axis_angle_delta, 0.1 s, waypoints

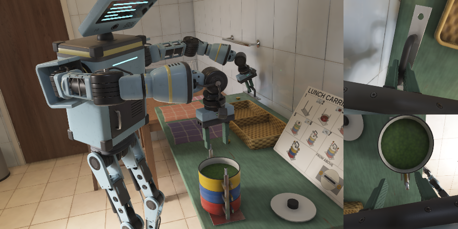R 577 -189 1061, 0 0 -100, -65 -76 0, 55. L 458 719 959, 25 21 -94, -72 -61 -33, 11. Base. Camera 881 -938 1482, -49 79 -36, 87 49 -11

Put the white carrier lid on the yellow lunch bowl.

right position: 0.0 1.0 0.4; rotation: 0.86 0.50 -0.13 0.5
left position: -3.0 0.2 3.7; rotation: -0.77 -0.63 0.03 0.5; gripper: 0.0
base: 0.0 0.0 0.0
